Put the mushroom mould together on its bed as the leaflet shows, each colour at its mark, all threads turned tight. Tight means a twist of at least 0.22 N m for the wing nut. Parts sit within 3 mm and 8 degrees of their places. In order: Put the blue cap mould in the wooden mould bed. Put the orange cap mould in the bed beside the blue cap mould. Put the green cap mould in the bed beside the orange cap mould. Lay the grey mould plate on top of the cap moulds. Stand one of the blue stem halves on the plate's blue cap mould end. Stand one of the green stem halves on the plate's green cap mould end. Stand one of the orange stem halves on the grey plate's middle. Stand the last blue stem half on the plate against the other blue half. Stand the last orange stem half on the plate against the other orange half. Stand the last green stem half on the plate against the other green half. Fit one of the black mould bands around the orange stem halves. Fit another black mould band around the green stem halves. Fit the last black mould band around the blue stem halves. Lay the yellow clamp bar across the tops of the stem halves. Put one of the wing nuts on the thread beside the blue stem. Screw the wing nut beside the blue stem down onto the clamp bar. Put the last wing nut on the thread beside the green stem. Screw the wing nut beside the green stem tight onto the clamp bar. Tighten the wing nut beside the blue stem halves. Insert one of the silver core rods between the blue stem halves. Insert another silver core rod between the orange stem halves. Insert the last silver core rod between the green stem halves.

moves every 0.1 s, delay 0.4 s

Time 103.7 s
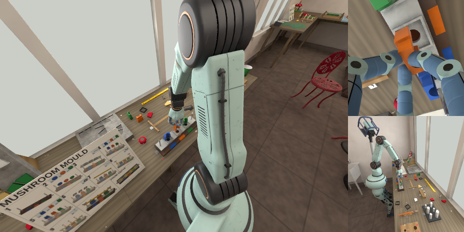C551 R507653356500600500480500402006t500488646i508505647m489505647e520518310

R499505501
R499506500499500500500
R499506500
R499505501
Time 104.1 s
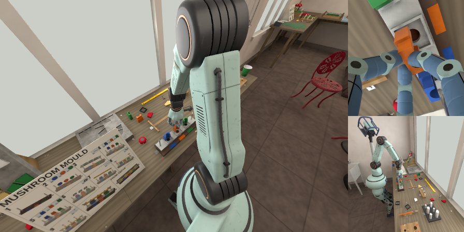C551 R506655356500600497480497402006t500488646i508505647m489505647e519520312

hold
hold
hold
Rt500501500i499500499m501501500
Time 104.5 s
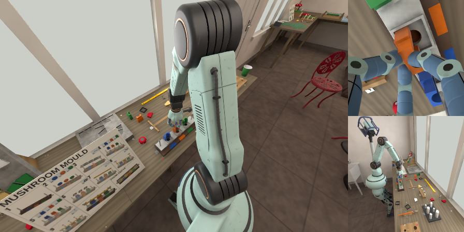C551 R505658356500600496480496402006t500488646i508505647m489505647e518521314

Rt500501500i499500500m501500500
Rt500499500i501500500m499501500
Rt500496500i502501500m497502500
Rt500494500i505503499m495503500
Rt500491500i510506499m492506500
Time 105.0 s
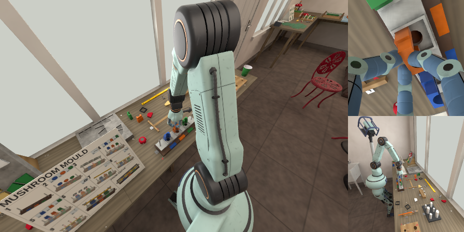C551 R505659356500600496480497402007t500487646i508505647m489505647e518522315

Rt500496500i508505499m495504500
Ri505503500m498503500
Ri501501500
R499500501
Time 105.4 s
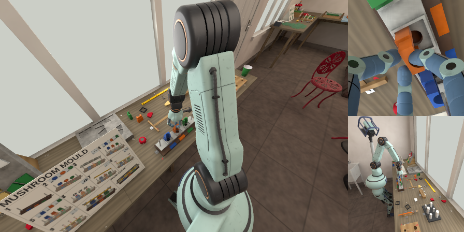C551 R505659356500600496480497402013t500484646i511506647m486506647e518522315

hold
R500499500
hold
R500500500i500499500
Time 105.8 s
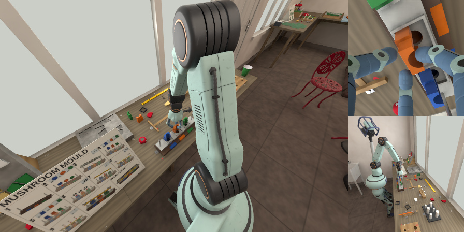C551 R505659356500600496480497402026t500480646i518511647m482510647e518522315

hold
R500498500t500497500i502501500m498501500
R499489499500499500500
R496480495
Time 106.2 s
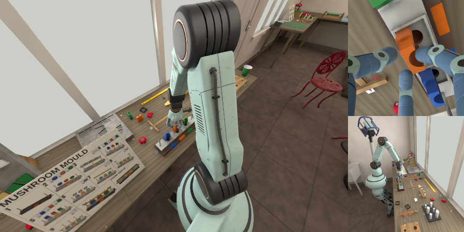C551 R505658356500600496480497402026t500480646i518511647m482510647e518521315

R487475483500499500500
R477474472500498500500
R470477466500497500500
R466482464500497500500
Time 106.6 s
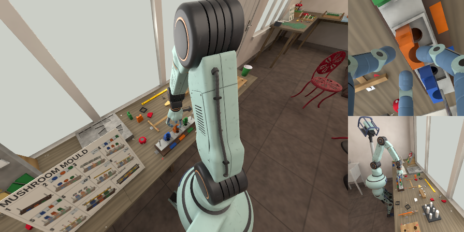C551 R505655356500600497480497402029t500477646i520511647m480511647e518521313

R463485463499496501500
R461487464499496501500
R460491463499497501500
R461495462500497501500
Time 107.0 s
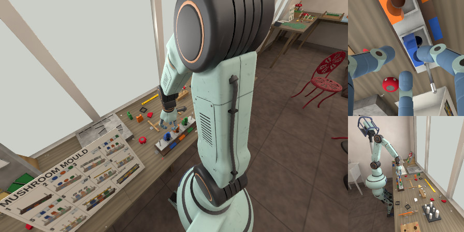C551 R495645344501600497483497401030t500477647i520512647m480511647e519514300

R464499459499497501500
R466503457499497500500
R469505455499497500500
R471505454499496501500
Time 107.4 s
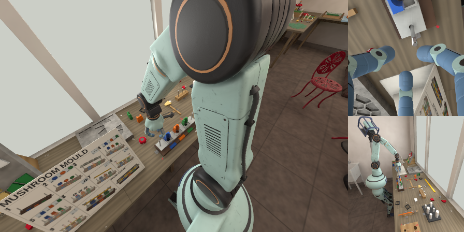C551 R478640328501600498488498401030t500477647i520512647m480511647e519512290

R472504452499496501500
R471504453499497501500
R469505455499497501500
R467505456499497501500
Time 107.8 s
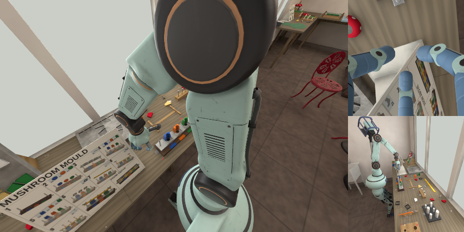C551 R465641309501600498493498400030t500477647i520512647m480511647e515512286

R466505457499496501500
R466505457500496501500
R465505458500497501500
R465505458499497500500
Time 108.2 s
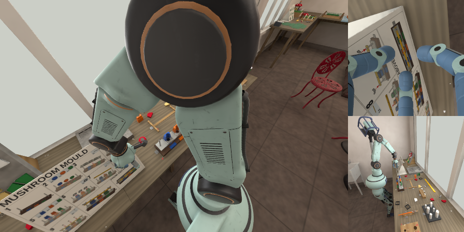C551 R452643289501600498499498400030t500477647i520512647m480511647e508513282

R466505458499497500500
R466505458499496501500
R466504458499496501500
R466504457500497501500
